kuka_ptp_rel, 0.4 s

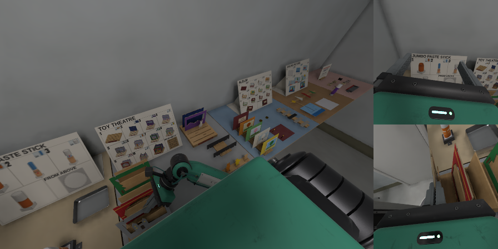R joints 4 22 -41 134 -121 80 -21, 285 40 171, -15 79 -60, 97 -2 -26, 2. L joints 13 36 49 132 -116 91 -9, 468 518 482, 95 -11 -29, -13 -99 -5, 110. Torso joints 738. Base. Head -30 46. Camera 123 -38 730, 60 -35 -72, -50 -86 0

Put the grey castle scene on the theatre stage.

R: PTP_REL {A1 -4.26, A2 11.88, A3 11.45, A4 5.14, A5 12.91, A6 -1.22, A7 -4.61}
R: GRIP(0.0)
L: PTP_REL {A1 -0.13, A2 -0.15, A3 0.13, A4 -0.11, A5 0.03, A6 -0.08, A7 -0.24}
